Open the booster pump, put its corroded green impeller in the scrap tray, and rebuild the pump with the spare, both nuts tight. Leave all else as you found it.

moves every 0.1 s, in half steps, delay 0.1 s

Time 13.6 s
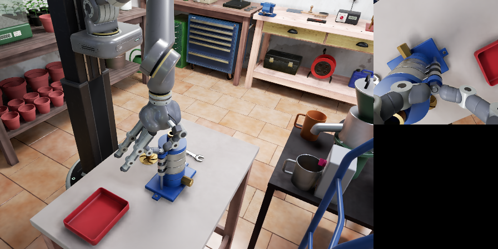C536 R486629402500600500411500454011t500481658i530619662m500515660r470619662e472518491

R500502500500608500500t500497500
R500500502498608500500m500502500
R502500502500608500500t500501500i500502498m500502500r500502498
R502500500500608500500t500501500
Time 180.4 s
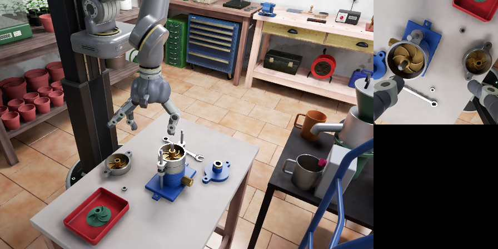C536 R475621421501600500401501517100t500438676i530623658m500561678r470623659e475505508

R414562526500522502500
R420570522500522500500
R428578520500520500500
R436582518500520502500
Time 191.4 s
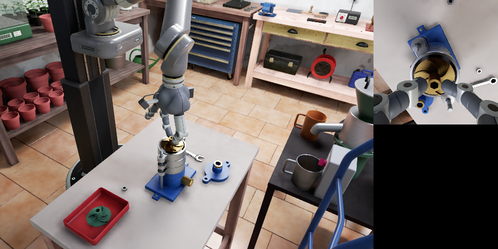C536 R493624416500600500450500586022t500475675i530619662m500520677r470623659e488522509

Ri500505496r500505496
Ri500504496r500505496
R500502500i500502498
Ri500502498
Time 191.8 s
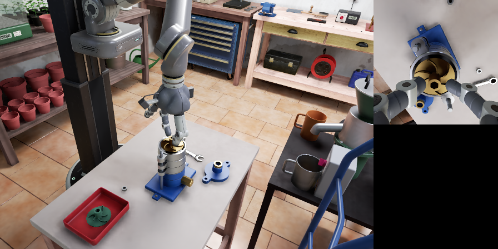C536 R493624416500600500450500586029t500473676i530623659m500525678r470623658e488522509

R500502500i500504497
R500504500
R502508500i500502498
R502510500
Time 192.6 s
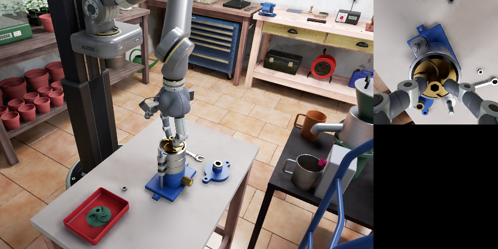C536 R493626416500600500450500586023t500476676i530625657m500522678r470625657e488524509

Rt500504500m500495500
Rt500504500m500495500
R498504502t500499500m500499500
R498514502t500506498i500497503m500489496r500498501
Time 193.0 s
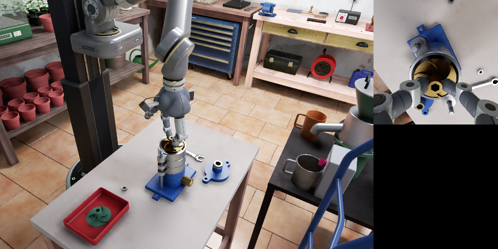C536 R493626416500600500450500586017t500478676i530625657m500518679r470625657e488524509

R500522500t500513494i500493506m500479490r500495504
R500526500t500519492i500493506m500472486r500493506
R500526500t500519492i500493506m500474487r500492506
R500524500i500492506r500492506
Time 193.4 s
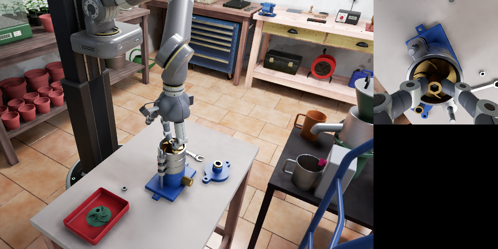C536 R493630416500600500450500586014t500479675i530619662m500516677r470619661e489526508

R500522500i500492506r500492506
R500520502i500492506r500492505
R500522502i500492505r500492505
R500524502m500473487r500492505
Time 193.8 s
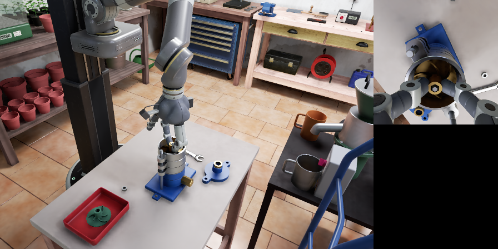C536 R493632416500600499450501586013t500480675i530611668m500516677r470609669e489527508

Ri500497502r500492505
Ri500496502r500492505
hold
R500522502i500498501m500473488r500496502
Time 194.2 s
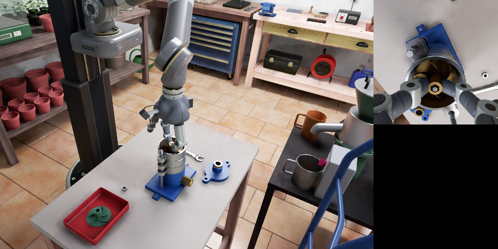C536 R493632416501600499450501586013t500480674i530604672m500516677r470600674e489527508

R500516502i500497501e506514498
R498508502t500516494i500497501m500475489r500499500
R500502502t500507498i500499501m500488496r500501500
R500500502t500499500i500502499m500501500
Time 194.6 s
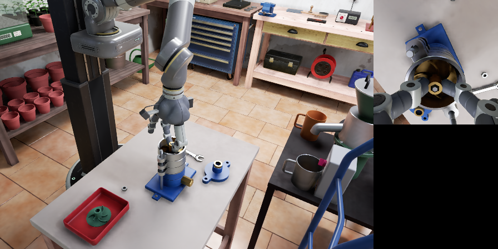C536 R493632416500600499450501586013t500480675i530600674m500516677r470597676e489527508

Rt500498500m500502500r500501500
Rt500497500m500503500
R500492500
R500480500t500499500m500501500
R502464500500498500500t500490500i500509495m500511500r500510494
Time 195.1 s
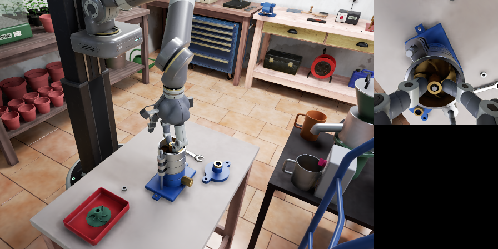C536 R493631416500600500450500586020t500476675i530602673m500519677r470599675e489527508

R508452504t500489500i500515490m500514500r500517489
R530450508500496500500t500489501i500515490m500513501r500518488
R552458514500492500500i500512491r500516488
R576470520500490500500i500509493r500511491
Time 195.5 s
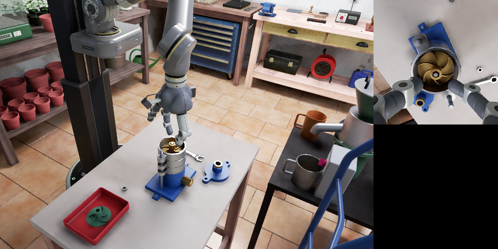C536 R496622417500600500448500585041t500467675i530614665m500531678r470613667e488523511

R590486526500490500500i500506495r500507494
R596508528500490500500i500504496
R594530526500490500500t500499500r500502498
R582554522500488500500
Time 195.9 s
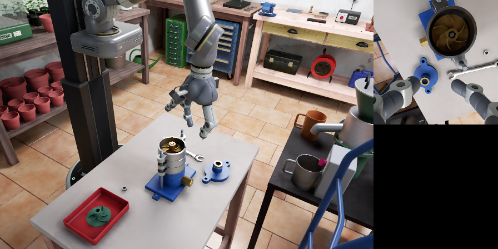C536 R515619422500600500442500581046t500465676i530623658m500534678r470623658e491525515

R568572518500488500500i500504496
R552586514500488498500i500505496
R538594510500488498500
R524594506500490498500
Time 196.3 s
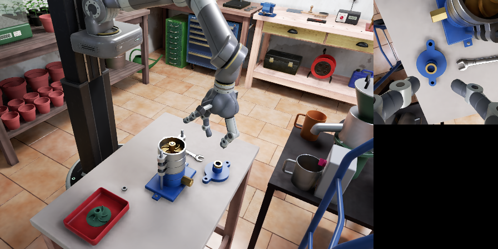C536 R530634426499600500435499576047t500464676i530621660m500534678r470624657e496536514

R512588502500492498500i500501499
R506568500500494498500
R502544500498496498500
R500522500
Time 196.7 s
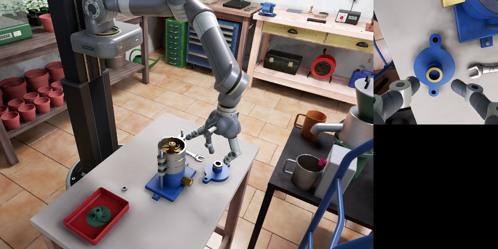C536 R534652427499600501430499571047t500464676i530625657m500534678r470624657e497548511

R500508502500498500500
hold
hold
hold
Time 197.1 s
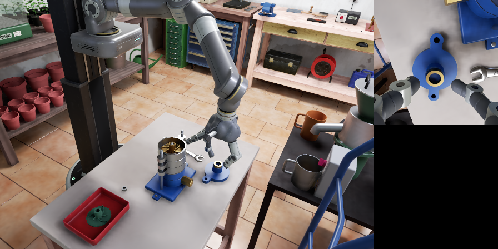C536 R534655427500600500429499570047t500464676i530625657m500534678r470624657e497549511

R498510500
R498524500
R498534498
R500536498
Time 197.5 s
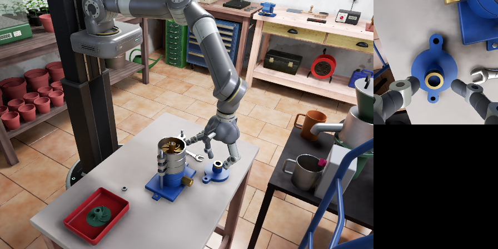C536 R534658427500600500429499570047t500464676i530625657m500534678r470624657e497551510

R500530500
R500518502t500504500m500495500
R500508500t500505500
Rt500505500m500495500
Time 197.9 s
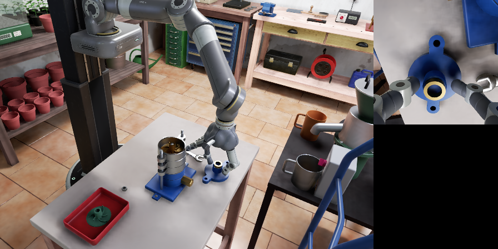C536 R534664427500600500429499570046t500464676i530625657m500533678r470624657e497554509

Rt500505500m500495500
Rt500505500m500495500
Rt500505500m500495500
Rt500499500m500495500
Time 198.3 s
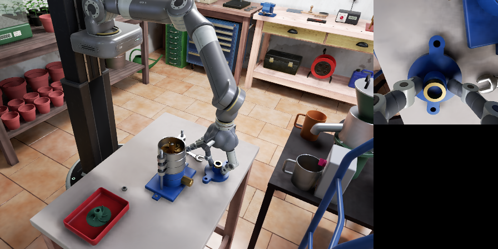C536 R534664427500600500429500570034t500470676i530625657m500527678r470624657e497555509

Rt500508498i500498502m500487496r500498502
Rt500516494i500494505m500475490r500494505
Rt500524491i500493506m500466484r500493506
Ri500492506r500492506
Rt500524491i500492506r500492506
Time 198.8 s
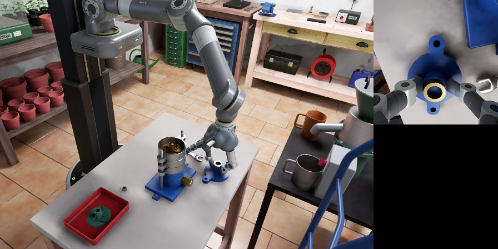C536 R534664427500600500429500570029t500471676i530620661m500524678r470620661e497555509

Ri500492506r500492506
Ri500492505m500466485r500492505
R500488500i500492505r500492505
R500472500i500492505r500492505
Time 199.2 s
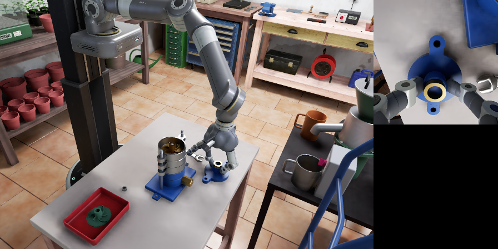C536 R534664427500600500429499570029t500472675i530611668m500524678r470611668e497555509

R498446500i500492505m500466484r500492505
R496422500i500492504r500492504e500454518
R494398500r500492504e500446520
R492390498500498500500e494436516
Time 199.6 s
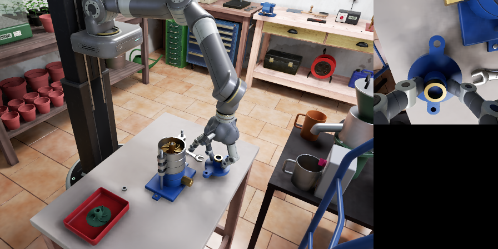C536 R534655427500600500429500570029t500472675i530601674m500524678r470601673e497549511

R488386496500496500500i500496502r500496502
R482390494500492500500
R474392492500490500500
R468394492502490500500
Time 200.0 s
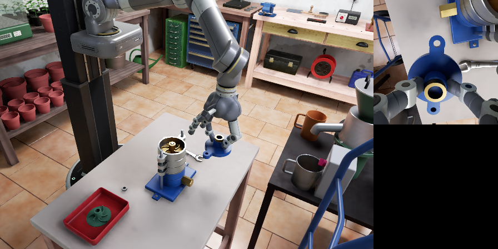C536 R531631426500600500427501568029t500472675i530596676m500524678r470595676e495534514

R456400488502488502500
R444408484500488502500
R432424480500488500500
R420440478500488500500
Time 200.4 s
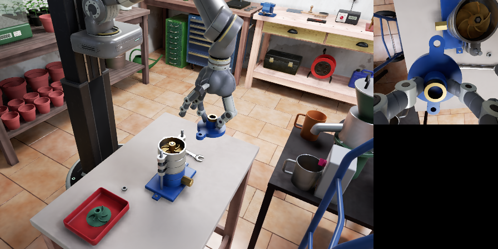C536 R522610424500600500421500561029t500472675i530595677m500524678r470595676e489520515

R410468476500490500500
R408494474502490502500
R420520478502490502500
R434534480500490500500
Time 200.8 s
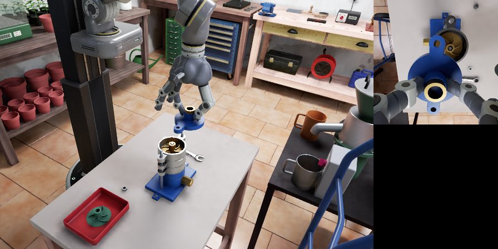C536 R503603419500600500416500554029t500472675i530595677m500524678r470595676e483511513

R458536490
R478524496500496502500
R494510500
hold
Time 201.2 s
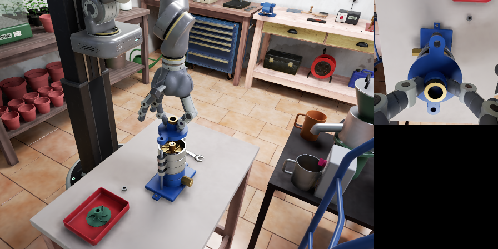C536 R493611416500600501413500550029t500472675i530595677m500524678r470595676e481512509

R500496500
hold
R500498502
R500508502
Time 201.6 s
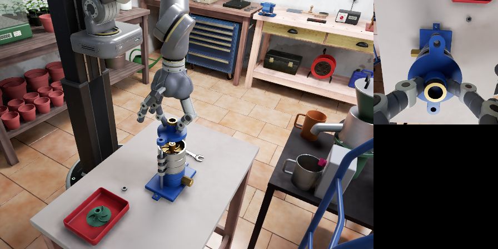C536 R493612415500600500413499549029t500472675i530595677m500524678r470595676e481512509

R500518502
R500524500
R500524500
R500518500
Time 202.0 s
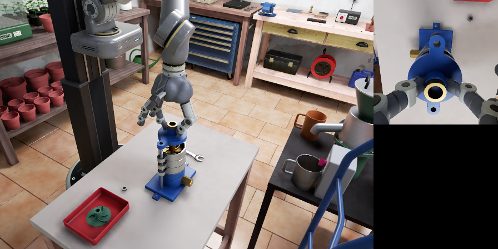C536 R493616416500600501413499549029t500472675i530595677m500524678r470595676e482514508

R500514502
R500514500
R500518500
R500516500
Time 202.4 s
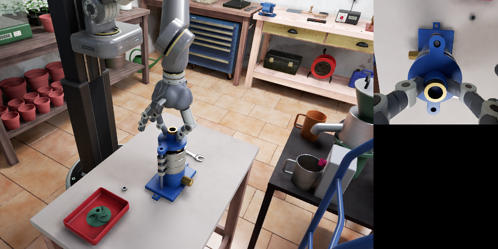C536 R493621416500600501413499549029t500472675i530595677m500524678r470595676e483516507

R500510502
R500502502
hold
hold
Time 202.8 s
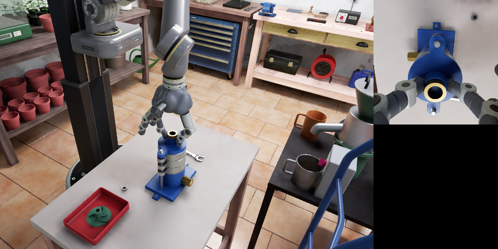C536 R493624416499600500413499549029t500472675i530595677m500524678r470595676e483518506

R500500500t500512497m500482494
R500498500t500499500m500499500
Rt500498500m500501500
R500498500t500498500m500502500
R500490500t500497500m500503500
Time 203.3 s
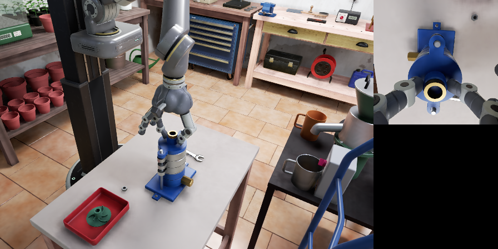C536 R493624415500600500413499549033t500470676i530595677m500526678r470595676e483518506

R500478500t500493500i500509496m500508500r500508496
R500460502t500493500i500517491r500518490
R498450502t500496500i500518489r500520488
R498456500i500514491r500518488
